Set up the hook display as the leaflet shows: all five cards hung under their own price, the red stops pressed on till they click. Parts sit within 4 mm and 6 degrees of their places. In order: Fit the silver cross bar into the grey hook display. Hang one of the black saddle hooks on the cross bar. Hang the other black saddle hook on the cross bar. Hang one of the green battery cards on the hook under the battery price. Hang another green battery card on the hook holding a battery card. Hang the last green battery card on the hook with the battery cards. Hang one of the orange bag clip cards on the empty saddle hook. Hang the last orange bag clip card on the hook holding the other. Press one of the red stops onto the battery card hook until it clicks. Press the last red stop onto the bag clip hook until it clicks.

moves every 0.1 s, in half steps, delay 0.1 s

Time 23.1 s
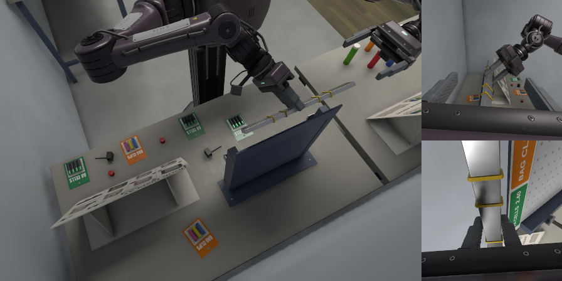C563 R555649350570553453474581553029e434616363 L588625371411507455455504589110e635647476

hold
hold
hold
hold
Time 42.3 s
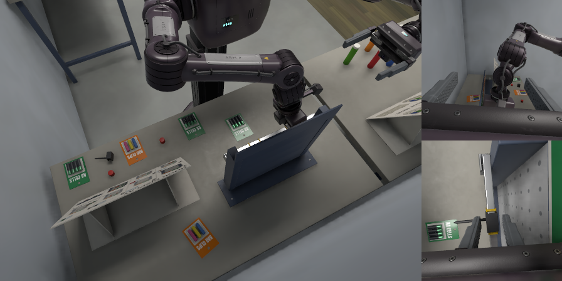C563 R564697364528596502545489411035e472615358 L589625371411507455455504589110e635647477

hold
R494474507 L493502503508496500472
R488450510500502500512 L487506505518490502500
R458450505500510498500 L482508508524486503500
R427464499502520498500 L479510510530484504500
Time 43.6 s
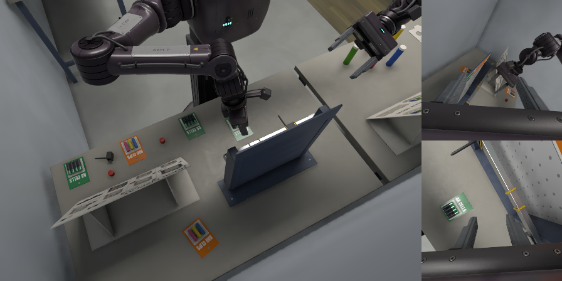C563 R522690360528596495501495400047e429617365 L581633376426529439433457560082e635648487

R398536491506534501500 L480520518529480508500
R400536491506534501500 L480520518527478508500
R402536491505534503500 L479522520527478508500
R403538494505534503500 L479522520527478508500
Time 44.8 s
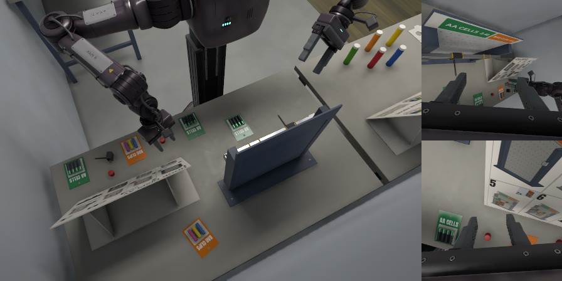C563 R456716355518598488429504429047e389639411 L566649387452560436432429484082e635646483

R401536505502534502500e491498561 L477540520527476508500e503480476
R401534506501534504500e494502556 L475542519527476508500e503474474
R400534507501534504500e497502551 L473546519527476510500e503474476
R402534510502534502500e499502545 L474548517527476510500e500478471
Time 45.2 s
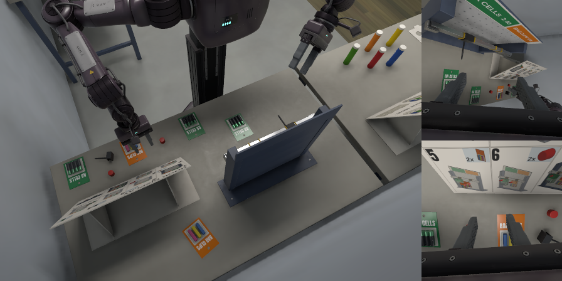C563 R434724356512598485413503450047e386639426 L561658391459570441442430458082e636642478

R402534510500534502500e500502539 L474550517527478510500e496478469
R402534510500534502500e501502533 L474554517527478510500e495482464
R406530511499534504500e503502525 L474556517525476509500e496490462
R412528512499530504500e502504519 L472560515525476509500e494492462
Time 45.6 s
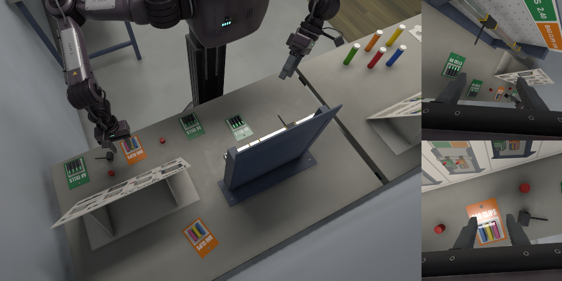C563 R409733358506598484402502478047e386640437 L554672394464579450459439432082e635637469

R432520510500524502500e501504513 L472564515527476510500e493502458
R456512507500516502500e501502506 L473566513527476510500
R477504503500508502500 L473570513524476511500
L473572513524476511500e486516462
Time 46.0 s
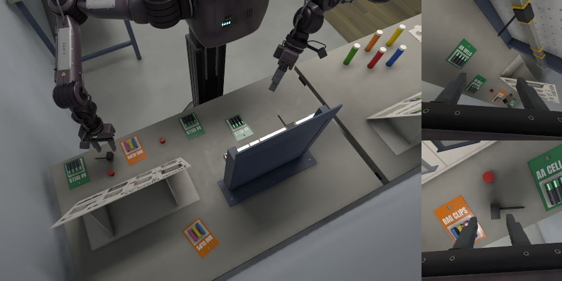C563 R396737359502599483400501493047e387640439 L548684396466585459475450417082e634638462

L473574513525474509500e486518460
L471576510523474509500e480528459
L469580510523474509500
L471582510523474509500
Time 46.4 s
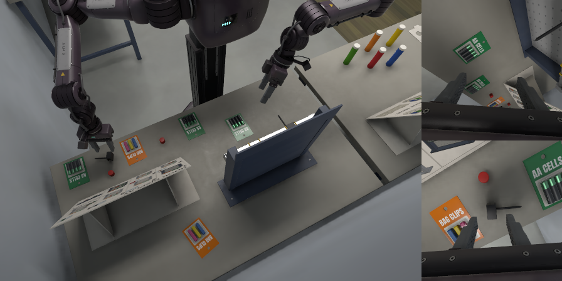C563 R395738359501599483400500494047e387640439 L542701398467589469496465406082e630644453

L471582510523472509500
L471582510521472507500
L473582511519472506500
L473582511519470506500
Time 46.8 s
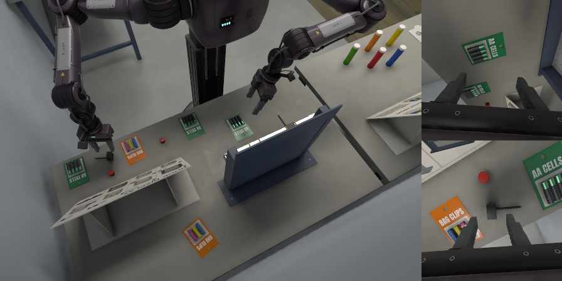C563 R395737359501599483400500494047e387640439 L534722400467592479520485403082e623658446

L475578511518470504500
L475570511514472501500
L482552508510478500500
L488534508508486502500
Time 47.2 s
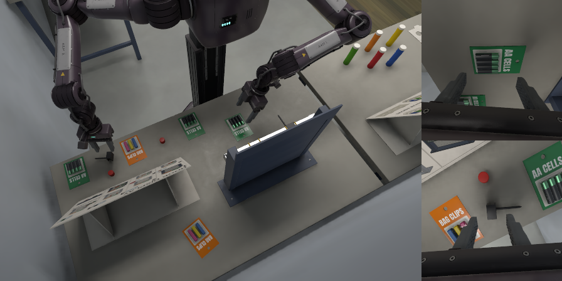C563 R395737359501599483400500494047e387640439 L529737401469594483539497408082e618666444

L497516505504492501500
L499504504
hold
hold
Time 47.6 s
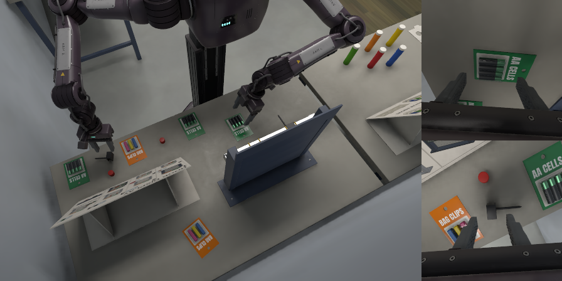C563 R395737359501599483400500494047e387640439 L527742402470594484546500411082e616669444

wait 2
R503498503 L502496502
hold
R503498503
hold
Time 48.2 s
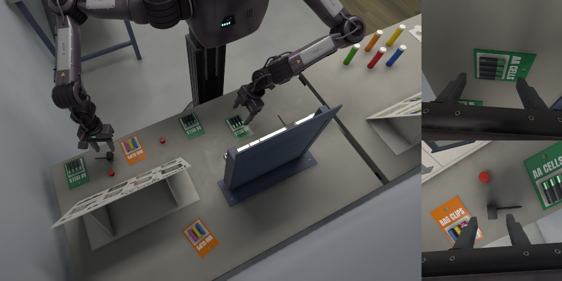C563 R395738359501599483400500494047e387640439 L527742402470594484546500411082e616669444

hold
hold
R500516500
R498534498498500500497
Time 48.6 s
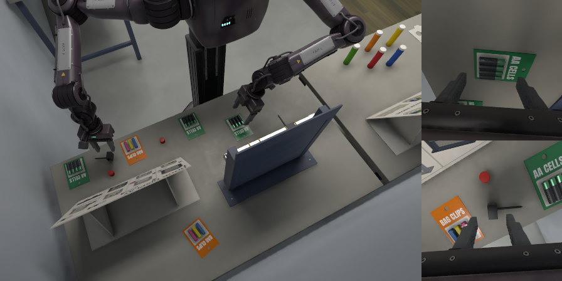C563 R395739359501599483400500494047e387640439 L528742402470594484546500411082e616669444

R498538498
R498534498
R500528498e500508482
R500522498500498500497e501512488
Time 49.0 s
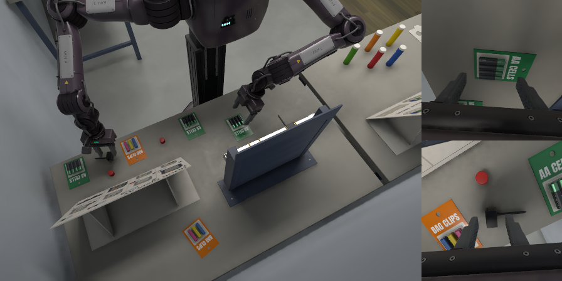C563 R395747358501598483400500494044e386642435 L527742402470594484546500411082e616669444

R500512500e500508490
R502502502500500500497 Le501494494
hold
R500498502500500502497
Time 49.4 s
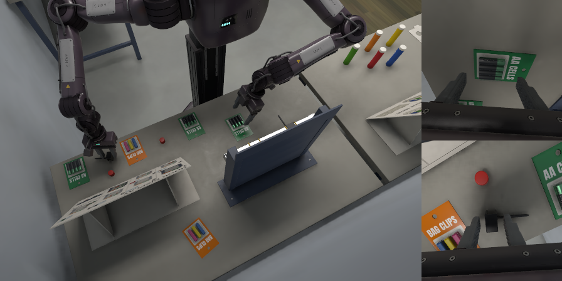C563 R395749358502598483400501493038e386643434 L528742402470594484546500411082e616668444

L501500504
R502498502498500500497
hold
R499498504500500500497
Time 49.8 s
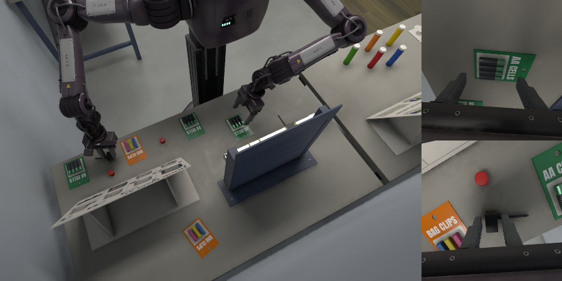C563 R395749358501598482400500493032e386643434 L528742402470594484546500411082e616668444

hold
R502498502500500500497
hold
R502498502500500500497
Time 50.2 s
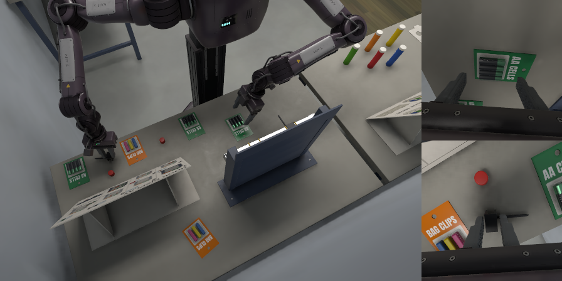C563 R395749358501598482400500493026e386642434 L528742402470594484546500411082e616668444

hold
R500498502500500500497
hold
R502498502500500500497
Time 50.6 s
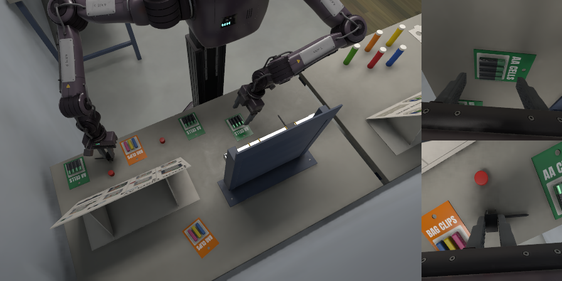C563 R395749358501598483400500493020e386642434 L528742402470594484546500411082e616668444

hold
R502498502500500500497
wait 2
R506472501498502500500
R517448497497506497500
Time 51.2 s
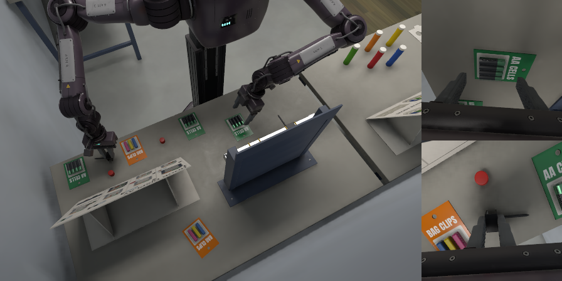C563 R395749358501598483400500493019e386642434 L528742402470594484546500411082e616668444

R551452492494514491500e502506521
R584468487489522485500e505520517
R603476487490526481500e504522509
R606480492494528480500e502520500
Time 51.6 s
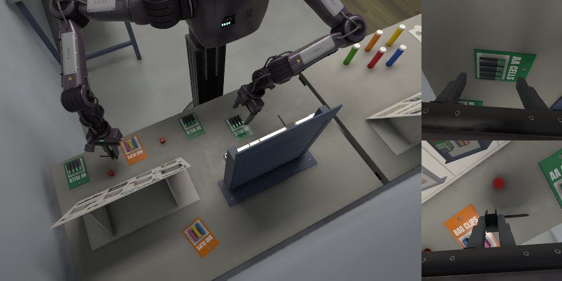C563 R405740356506597477400507504019e387643439 L528742402470594484546500411082e616668444

R607482498498528481500e502522492
R605484504500526482500e501518486
R605482508502524482500e501514474
R604480510506524483500e500512461
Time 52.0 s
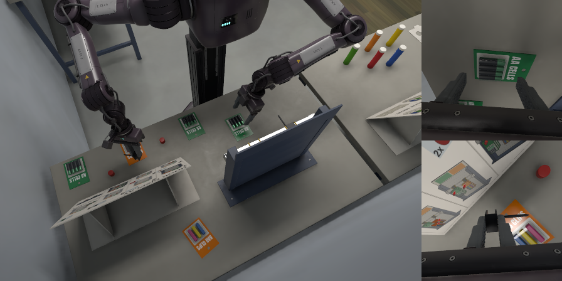C563 R429737355514595473405521524019e388648438 L528742402470594484546500411082e616668444

R604476512508524483500e498494444
R601472513509522486500e496466422
R601468513511520486500e500448402
R601464513513520488500e510458394
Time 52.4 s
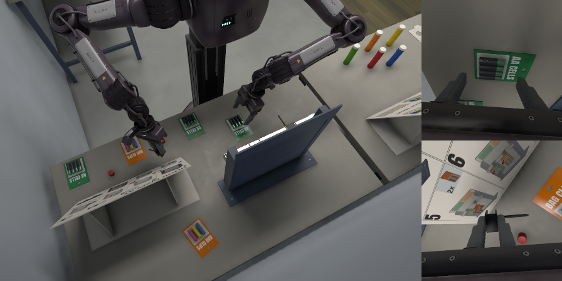C563 R452732356521594474414530542019e387646425 L528742402470594484546500411082e616668444

R599460513512518490500
R594454510512518492500
R590448509511518494500
R588444508511518496500
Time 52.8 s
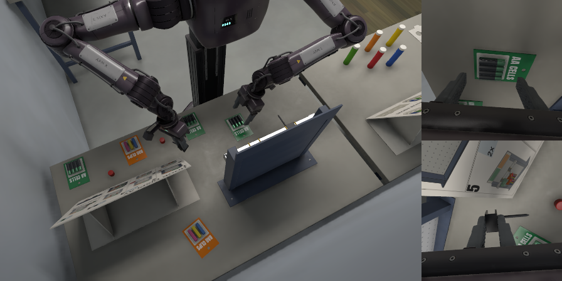C563 R474723358524595480423532556019e391638402 L528742402470594484546500411082e616668443

R585440506512518501500
R584436501509516504500
R582436499509516506500e593434409
R578434498507518508500e602424425
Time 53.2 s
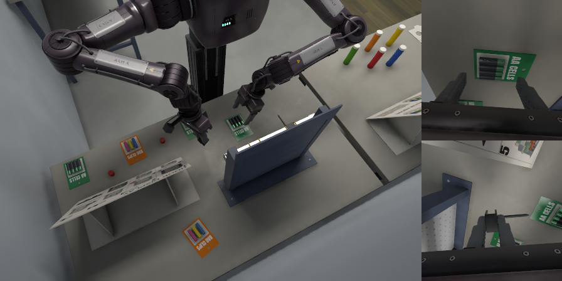C563 R493710359522596485431527567019e406628379 L528742402470594484546500411082e616668443

R575434495506518511500e609426439
R577434494503518513500e614422455
R580436490501520515500e628408474
R579440484500522518500e638402495
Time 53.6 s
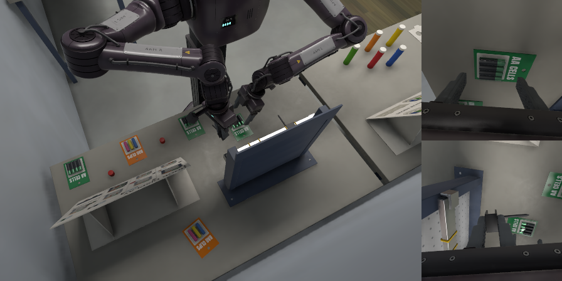C563 R510696357512598487439518577019e430611366 L528742402470594484546500411082e616668443

R578452480498522520500e643416510
R574466477494520519500e639438521
R558482479493516515500e613458524
R538494486494512511500e581476521
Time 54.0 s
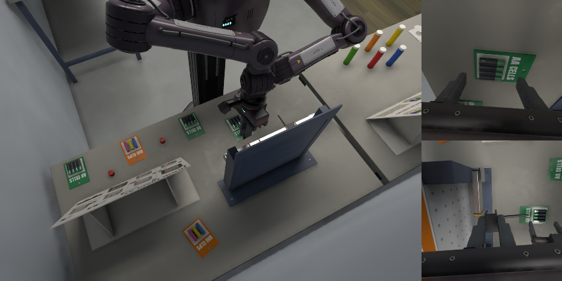C563 R527686352495599485451511587019e460593367 L528742402470594484546500411082e616668443

R516498491e545490512
hold
hold
hold
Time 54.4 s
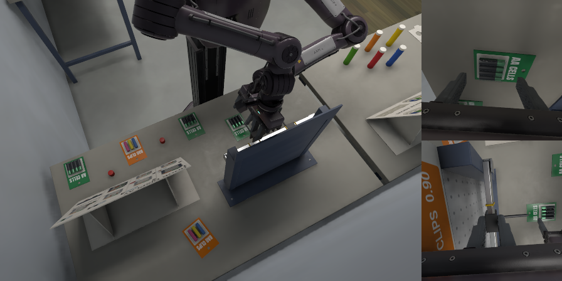C563 R532685350489598482455511589019e471589370 L528742402470594484546500411082e616668443

hold
hold
R500510498500500500496
R501522496500500500508
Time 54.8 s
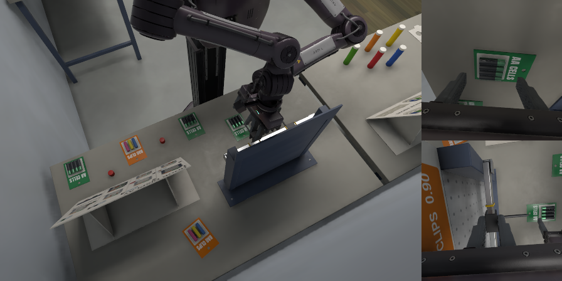C563 R532685350490598482455511589019e470589370 L528742402470594484546500411082e616668443

R501526496
R498522498
R498518500
R500518502
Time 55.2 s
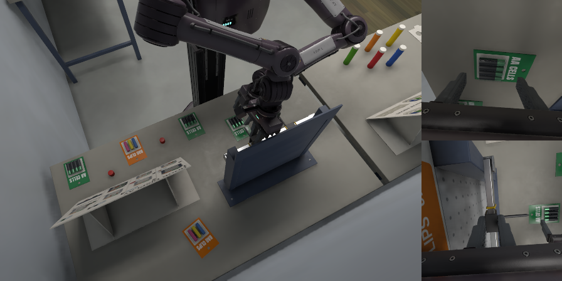C563 R533690348489598482455511589019e472592369 L528742402470594484546500411082e616668443

R500518502
R500518500
R500518498
R500516498
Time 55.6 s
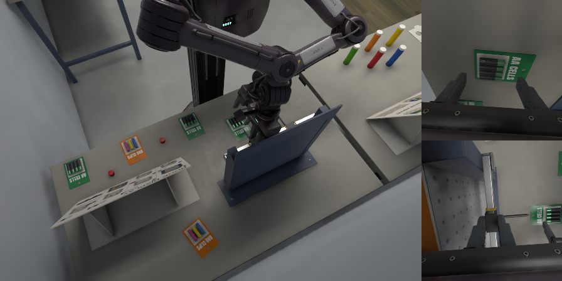C563 R533694348489598482455511589019e473594367 L528742402470594484546500411082e616668443

R500508500
R500502500498500500500
hold
hold
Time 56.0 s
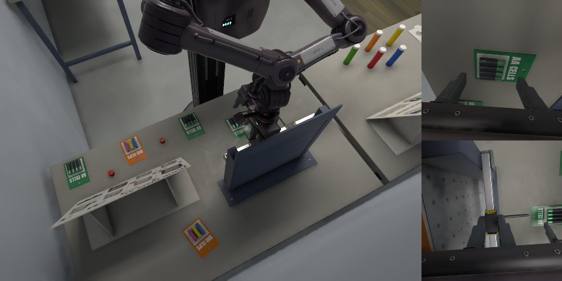C563 R533697348489598482455511589019e474596367 L528742402470594484546500411082e616668443

R500502500500500500516
hold
hold
hold
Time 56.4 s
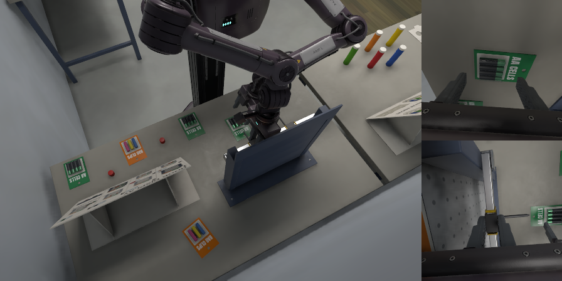C563 R533697348489598483455511589019e474596367 L528742402470594484546500411082e616668443

hold
hold
hold
hold
hold
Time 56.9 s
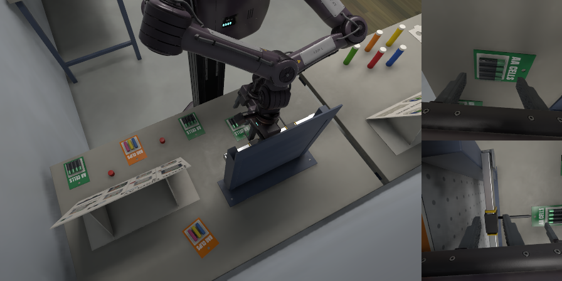C563 R533697348489598482455511589035e474596367 L528742402470594484546500411082e616668443

hold
R497498503
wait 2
R498498502
hold
L498502502
L494516499
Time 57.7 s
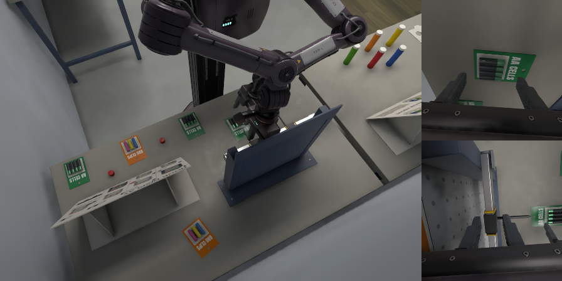C563 R532697348489598482455511589035e473596367 L528742402470594484546500411082e616668443

L488530498500500500497
L487534495
L487532495
L488528498500500500497
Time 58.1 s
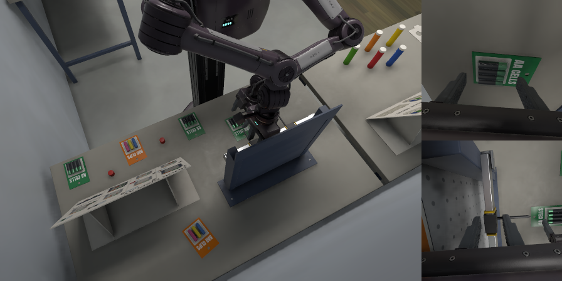C563 R532697348489598482455511589035e473596367 L526748401470594485546500411079e614671443

L492522498
L496512499498500500497
hold
L500500502500500500497
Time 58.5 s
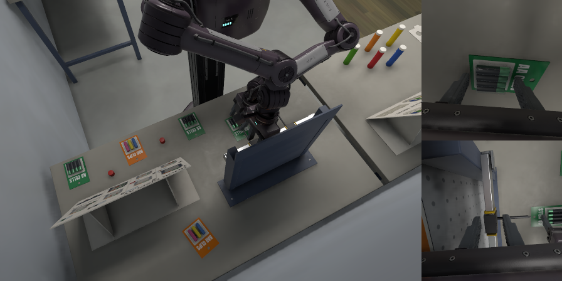C563 R532697348489598482455511589035e473596367 L524753401470594484546500411073e612673443

hold
L498498500500500500497
hold
L500498502500500500497
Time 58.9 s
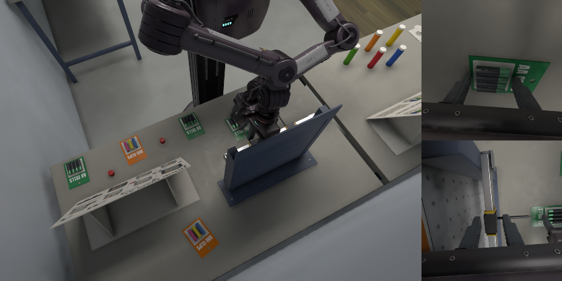C563 R532697348489598482455511589035e473596367 L524753401470594485546500411067e612673443

hold
L500498502500500500497
hold
L500500502500500500497
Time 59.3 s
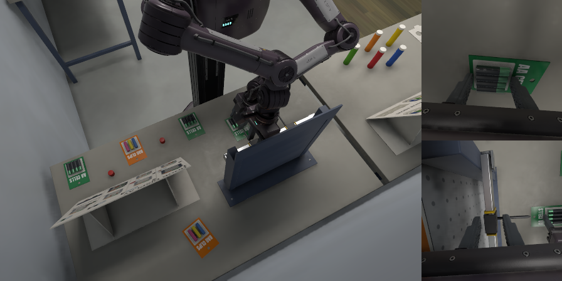C563 R532697348489598482455511589035e473596367 L524753401470594485546500411061e612673443

L500500502
L500500502500500500497
hold
L500498502498500500497
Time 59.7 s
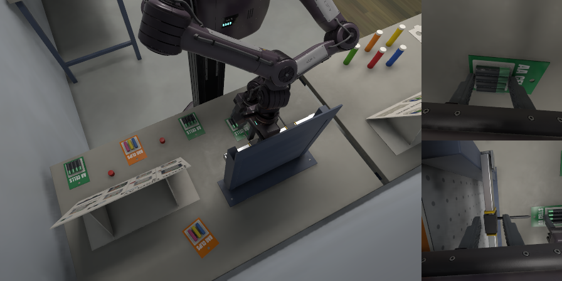C563 R532697348489598482455511589035e473596367 L524753401470594485546500411055e612673443

hold
hold
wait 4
L498500500
hold
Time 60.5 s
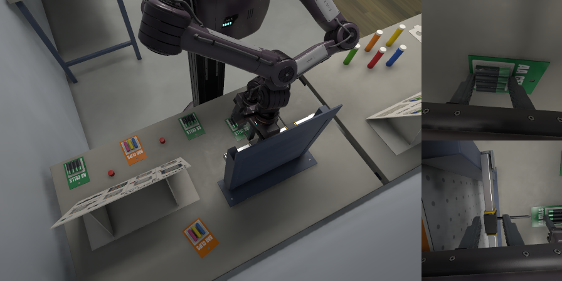C563 R532697348489598482455511589035e473596367 L524753401470594484546500411054e612673443

L498498502
L498498502500500500500
hold
R499494504 L500494502
R498474508 L502472500498500502500
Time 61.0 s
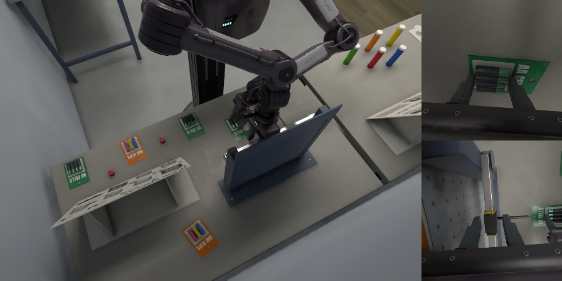C563 R532697348489598482455511589035e473596367 L524753400470594484546500411054e612673443

R493454513500502498540e487474514 L508452500495502505500
R476456526505510495540 L523454497487508512500
R457470538510520490540 L536464493478512516500
R446486542513526486540 L543470489470510516500
